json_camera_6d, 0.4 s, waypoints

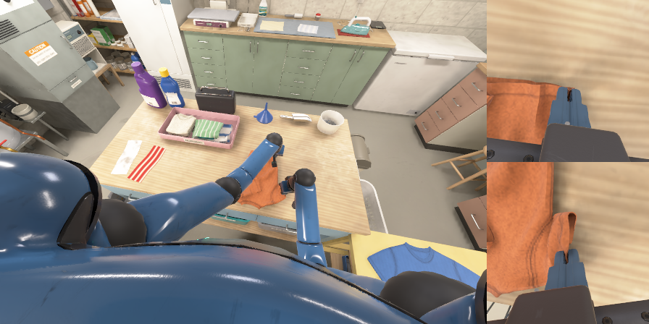R 204 147 806, -10 39 92, 99 -7 14, 4. L 182 -44 936, 20 22 95, 95 18 -24, 4. Base. Camera 803, 0 -53 -85
{"right": {"position": [0.204, 0.147, 0.806], "rotation": [-0.120, -0.919, 0.375, 0.988, -0.074, 0.135], "gripper": 0.004}, "left": {"position": [0.182, -0.044, 0.936], "rotation": [0.229, -0.958, 0.174, 0.952, 0.183, -0.245], "gripper": 0.004}, "base": [0.000, 0.000, 0.000]}

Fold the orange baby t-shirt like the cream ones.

{"right": {"position": [0.184, 0.130, 0.786], "rotation": [-0.057, -0.943, 0.329, 0.991, -0.014, 0.130], "gripper": 0.000}, "left": {"position": [0.176, -0.050, 0.931], "rotation": [0.189, -0.964, 0.187, 0.933, 0.116, -0.342], "gripper": 0.004}, "base": [0.000, 0.000, 0.000]}
